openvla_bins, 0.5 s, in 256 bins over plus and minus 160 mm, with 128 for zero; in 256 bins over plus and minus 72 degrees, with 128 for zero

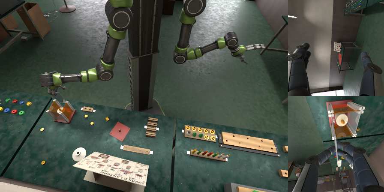R -668 -25 1104, -41 55 73, -14 75 -64, 0, tips 0 -7 145, 12 7 146, -12 7 146. L 783 -291 1051, 98 20 6, -17 55 82, 126, tips 0 75 145, 12 -74 147, -12 -74 147. Base. Camera 1176, 3 -58 -81

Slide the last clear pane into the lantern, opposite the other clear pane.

126 169 185 128 128 128 0 128 128 128 128 128 128 128 128 128 128 128 128 128 128 128 255 128 128 128 128 128 128 128 128 128 128 128 128
